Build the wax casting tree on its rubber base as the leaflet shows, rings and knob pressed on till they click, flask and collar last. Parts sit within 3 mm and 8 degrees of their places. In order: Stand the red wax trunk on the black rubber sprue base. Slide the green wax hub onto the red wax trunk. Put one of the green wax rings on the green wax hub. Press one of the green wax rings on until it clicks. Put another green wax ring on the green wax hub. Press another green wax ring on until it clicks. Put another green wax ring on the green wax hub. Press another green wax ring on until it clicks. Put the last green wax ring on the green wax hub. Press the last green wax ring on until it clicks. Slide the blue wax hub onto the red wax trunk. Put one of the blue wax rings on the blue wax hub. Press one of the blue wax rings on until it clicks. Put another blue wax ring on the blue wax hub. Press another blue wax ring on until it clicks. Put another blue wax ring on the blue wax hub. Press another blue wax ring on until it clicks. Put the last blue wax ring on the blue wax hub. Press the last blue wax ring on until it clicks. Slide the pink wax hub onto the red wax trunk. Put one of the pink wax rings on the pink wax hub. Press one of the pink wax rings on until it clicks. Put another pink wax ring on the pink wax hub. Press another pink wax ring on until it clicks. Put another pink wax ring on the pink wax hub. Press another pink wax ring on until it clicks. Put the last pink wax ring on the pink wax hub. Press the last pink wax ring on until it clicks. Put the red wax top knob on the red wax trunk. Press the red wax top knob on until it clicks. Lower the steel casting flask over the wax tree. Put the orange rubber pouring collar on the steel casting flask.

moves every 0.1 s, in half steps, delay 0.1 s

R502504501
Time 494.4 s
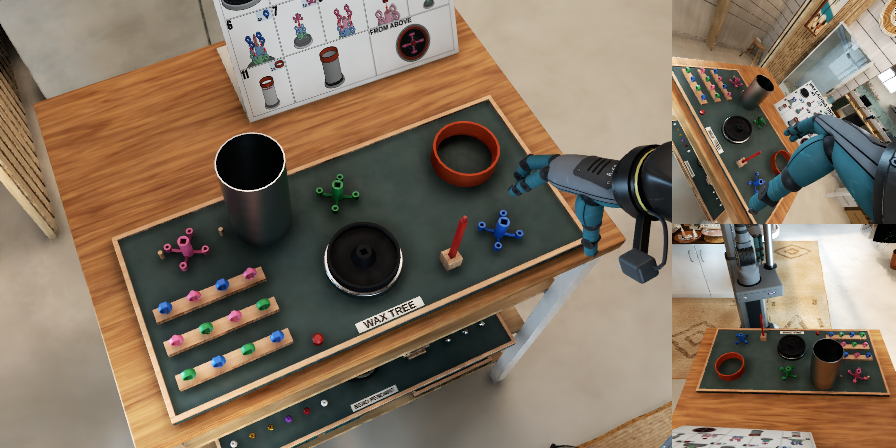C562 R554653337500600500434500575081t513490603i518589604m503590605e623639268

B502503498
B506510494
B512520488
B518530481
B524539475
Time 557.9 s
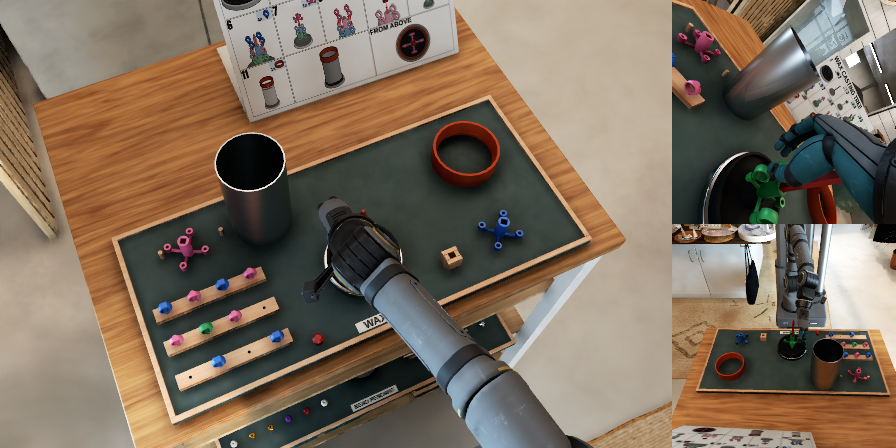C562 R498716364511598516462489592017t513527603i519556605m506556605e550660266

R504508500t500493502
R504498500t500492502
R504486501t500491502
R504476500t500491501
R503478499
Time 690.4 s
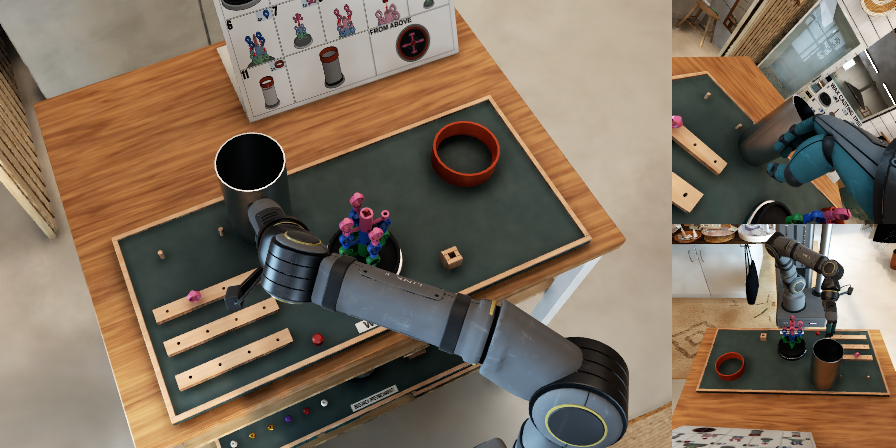C562 R472706356500599516464485592017t513525604i520554605m506555605e558666291

R400568464502500518500
R402568464502500518500
R410566467500498517500
R429558473499498513500
R452546479501498509500
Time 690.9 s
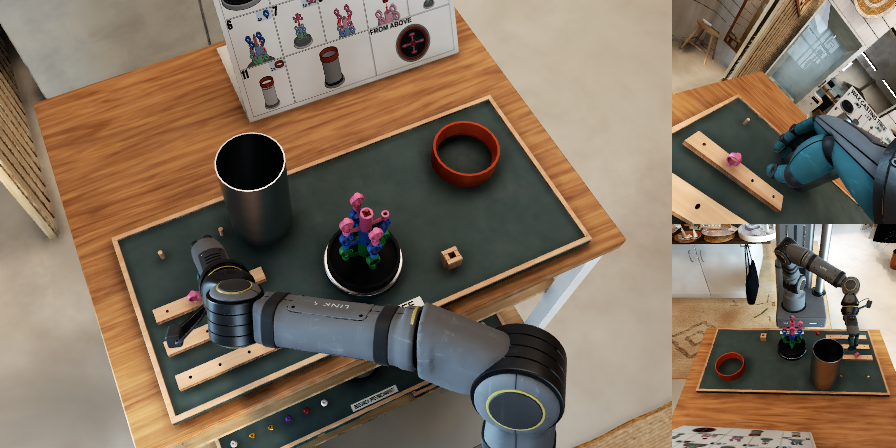C562 R450720349488598516466481592018t513524604i520555605m506555605e544668296

R477528487
R492512493
R501502496499500502500
hold
hold
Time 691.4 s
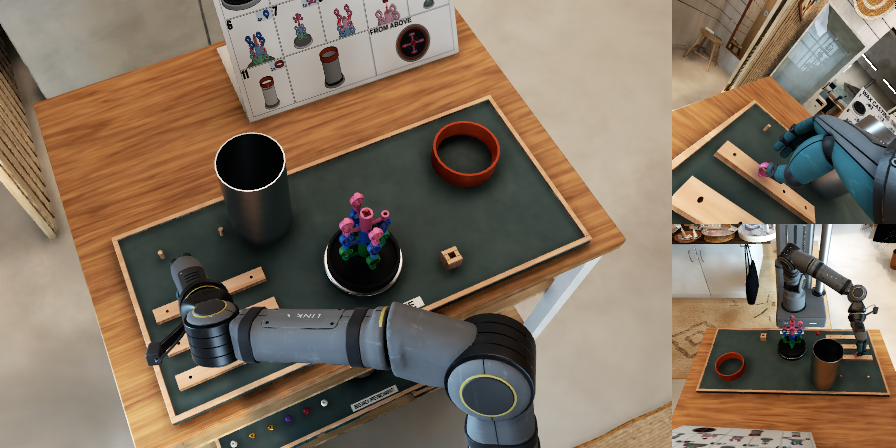C562 R443726347485597516466479592018t513524604i520555605m506555605e539671299

hold
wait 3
R504496500
hold
hold
hold
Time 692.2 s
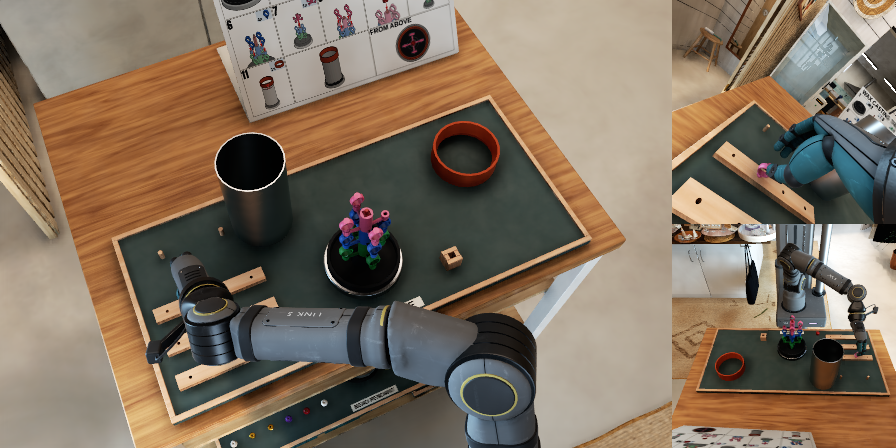C562 R443726347485597516466480592018t513524604i520555605m506555605e539671299

R507514498
R507530498
R507538498
R505532498t500502500i500498500m500497500e490524532
R504520495t500504500i500496500m500495500e490522531
R505510498i500496500m500495500
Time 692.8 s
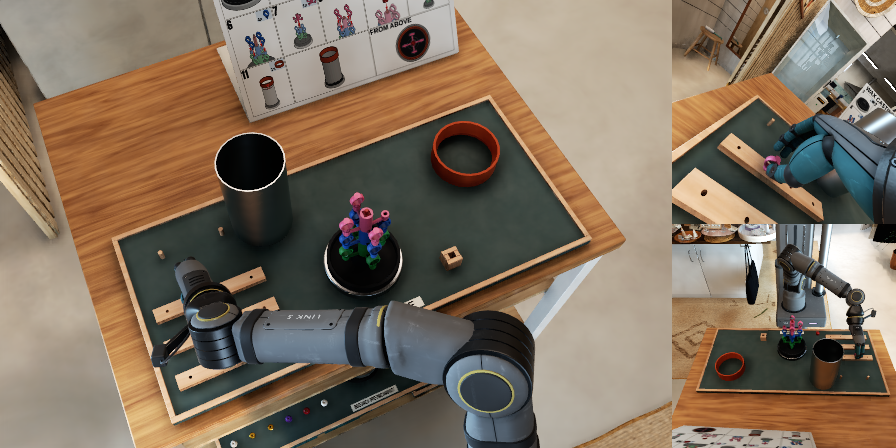C562 R443731347485598516466480592017t513524604i520554605m506554605e539672300

Rt500504500i500496500m500495500
Rt500503500i500496500
Rt500503500
Rt500506498i500497499m500496498
Rt500501500i500499500m500499500
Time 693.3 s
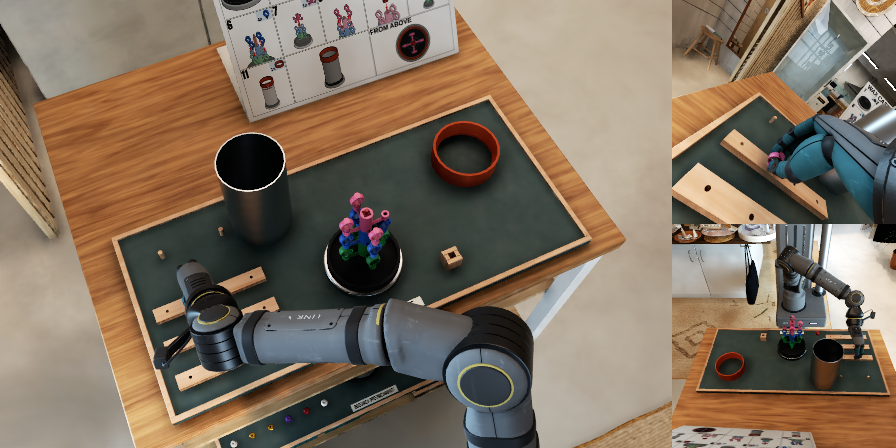C562 R443732347485597516466480592006t513530604i520548605m506548605e539672301

Rt500504499i500498499m500497499
Rt501511496i499494498m499495497
Rt500499501i500500501m500502501
Rt500501500i500501501m500499500
R503496497t501508497i499499499m500495498
